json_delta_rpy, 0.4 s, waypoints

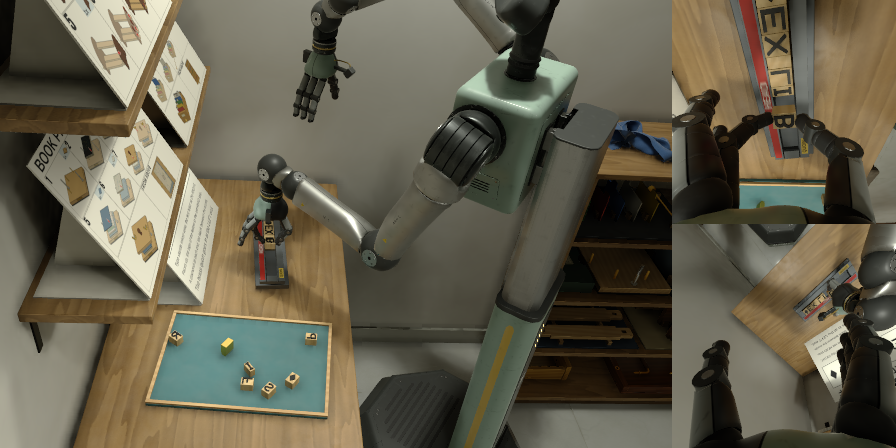R 545 1 426, 0 0 -100, 0 100 0, 126, tips 0 -75 145, 23 74 147, 0 74 147, -23 74 147. L 558 185 75, 0 -1 -100, -88 -48 0, 23, tips 0 22 144, 23 -78 145, 0 -19 146, -23 -77 145. Base. Camera -262 1307 1205, 38 -70 -61, -84 -54 9

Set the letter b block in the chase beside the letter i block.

{"right": {"position": {"x": 0.3, "y": -0.1, "z": -0.2}, "rotation": {"roll": 0.0, "pitch": 0.1, "yaw": 0.0}}, "left": {"position": {"x": 1.1, "y": -2.5, "z": -14.5}, "rotation": {"roll": -0.1, "pitch": 0.0, "yaw": 1.5}, "grip": 0.07, "thumb": {"thumb_x": 0.0, "thumb_y": -11.3, "thumb_z": -3.8}, "index": {"index_x": 0.0, "index_y": -0.1, "index_z": -0.1}, "middle": {"middle_x": 0.0, "middle_y": 16.1, "middle_z": -6.0}, "ring": {"ring_x": 0.0, "ring_y": 0.4, "ring_z": 0.2}}}
